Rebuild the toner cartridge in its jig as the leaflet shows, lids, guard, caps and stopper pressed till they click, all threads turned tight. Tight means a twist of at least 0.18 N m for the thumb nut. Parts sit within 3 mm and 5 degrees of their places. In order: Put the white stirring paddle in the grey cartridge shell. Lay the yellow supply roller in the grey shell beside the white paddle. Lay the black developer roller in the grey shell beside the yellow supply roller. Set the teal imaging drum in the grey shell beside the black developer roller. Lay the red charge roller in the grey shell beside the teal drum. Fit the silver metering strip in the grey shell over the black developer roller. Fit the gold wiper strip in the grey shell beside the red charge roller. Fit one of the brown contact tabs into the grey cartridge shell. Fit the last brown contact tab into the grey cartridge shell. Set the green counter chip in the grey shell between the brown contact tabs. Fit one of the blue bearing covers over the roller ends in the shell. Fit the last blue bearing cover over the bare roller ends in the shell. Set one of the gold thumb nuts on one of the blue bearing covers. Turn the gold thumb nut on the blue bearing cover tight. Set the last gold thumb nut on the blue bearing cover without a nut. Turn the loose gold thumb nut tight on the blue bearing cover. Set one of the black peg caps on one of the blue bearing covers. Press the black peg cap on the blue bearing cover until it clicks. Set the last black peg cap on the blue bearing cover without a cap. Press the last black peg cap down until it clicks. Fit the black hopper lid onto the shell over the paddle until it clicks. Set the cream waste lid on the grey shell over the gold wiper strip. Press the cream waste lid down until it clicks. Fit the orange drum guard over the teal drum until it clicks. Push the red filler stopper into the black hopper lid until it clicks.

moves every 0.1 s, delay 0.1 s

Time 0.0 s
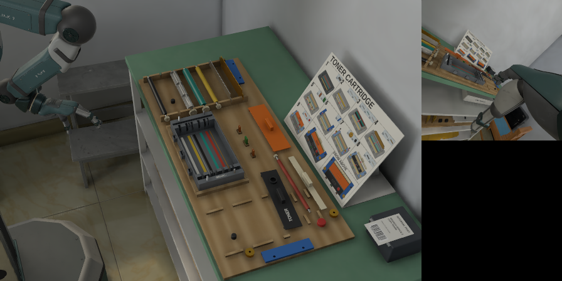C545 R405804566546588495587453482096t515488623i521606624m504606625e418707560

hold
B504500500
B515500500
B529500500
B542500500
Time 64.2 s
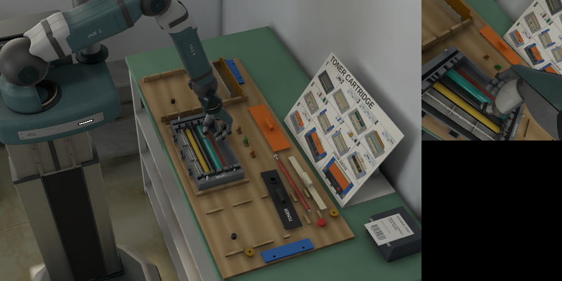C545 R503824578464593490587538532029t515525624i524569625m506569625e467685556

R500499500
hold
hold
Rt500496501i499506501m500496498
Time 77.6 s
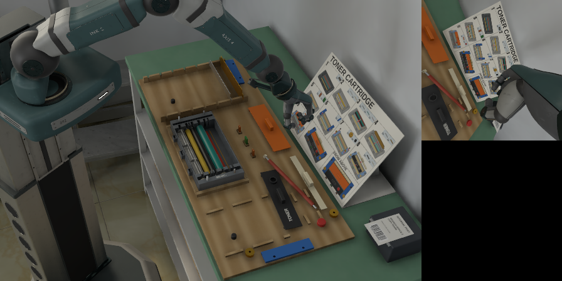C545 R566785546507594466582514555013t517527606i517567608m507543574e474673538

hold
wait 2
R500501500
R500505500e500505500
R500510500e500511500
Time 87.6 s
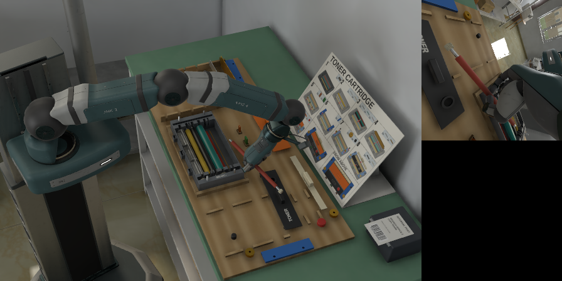C545 R536826543494594534417514445001t518534607i520556608m507545563e477741535

B500500441
B500500452
B500500464
B500500478
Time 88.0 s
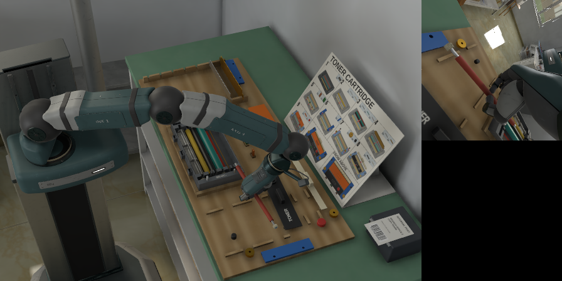C545 R534826518500594535410514460001t518534607i520556608m507545563e475741519

R500499502 B499500492
R500499503 B492500500
B480500501
B466500501
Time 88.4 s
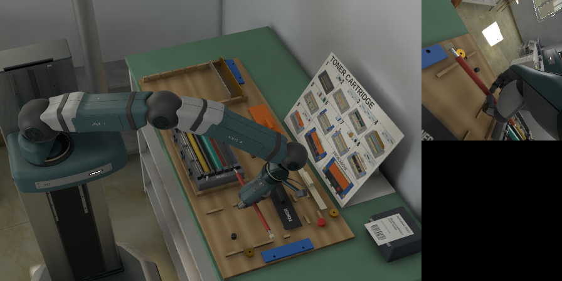C545 R533826511501594535408514465001t518534607i520556608m507545563e474741517

B455500501
B447500500
B441500500
B437500500
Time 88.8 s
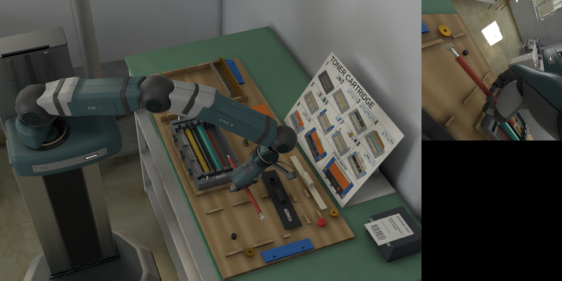C545 R526826529501594534408514465001t518534607i520556608m507545563e467741534

B436500500
B438500500
B442500501
B450500501
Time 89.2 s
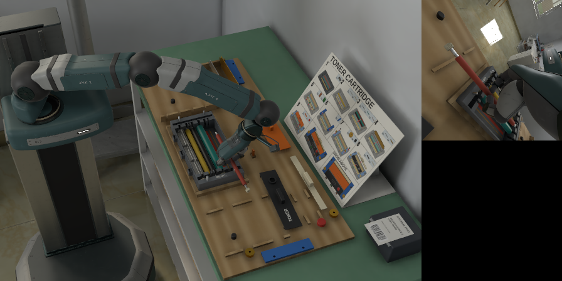C545 R518826552501594534408514464001t518534607i520556608m507545563e458741559

R500500499 B460500500
B471500500
B483500500
hold
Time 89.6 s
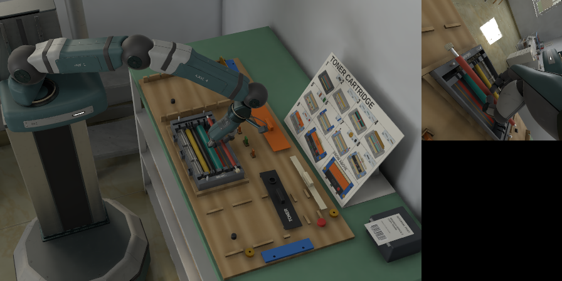C545 R511826571501594534408514464001t518534607i520556608m507545563e452741576

hold
hold
hold
hold
